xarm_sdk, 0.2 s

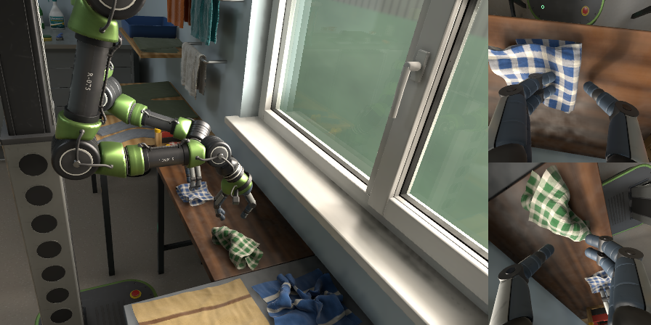R 395 -232 122, 3 8 -100, -94 34 0, 47, tips 0 -33 145, 12 32 146, -12 31 147. L 376 111 27, 0 -9 -100, 0 100 -9, 42, tips 0 30 146, 12 -29 147, -12 -29 147. Base. Camera -32 -1077 822, 41 78 -48, 91 -41 10
right.set_servo_cartesian([394.6, -231.6, 121.8, -180.0, 5.2, -109.6])
right.set_gripper_position(316)
right.move_thumb(0.0, -32.7, 145.5)
right.move_index(11.5, 31.5, 146.2)
right.move_middle(-11.5, 31.1, 146.5)
left.set_servo_cartesian([375.9, 111.4, 27.4, -174.6, 0.0, -179.7])
left.set_gripper_position(282)
left.move_thumb(0.0, 30.1, 145.7)
left.move_index(11.5, -29.0, 146.8)
left.move_middle(-11.5, -28.6, 146.9)
base.move(0.0, 0.0, 0.0)

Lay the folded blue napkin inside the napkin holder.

right.set_servo_cartesian([394.5, -231.6, 121.8, -180.0, 5.2, -109.6])
right.set_gripper_position(317)
right.move_thumb(0.0, -32.8, 145.4)
right.move_index(11.5, 31.8, 146.7)
left.set_servo_cartesian([376.1, 110.9, 19.9, -176.0, 0.1, -179.7])
left.move_thumb(0.0, 30.0, 145.6)
left.move_index(11.5, -29.2, 146.7)
left.move_middle(-11.5, -28.7, 146.8)
base.move(0.2, -0.1, 0.0)
